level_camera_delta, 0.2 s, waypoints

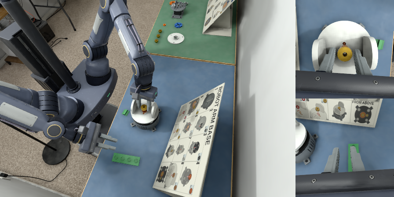R -203 675 226, 78 62 -9, -11 0 -99, 22. L -81 696 409, -9 97 -21, -92 0 40, 37. Base. Camera 813, -8 84 54, 100 9 0

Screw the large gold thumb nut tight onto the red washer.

R500500501500500500500 L500501500515492494501 B500501500
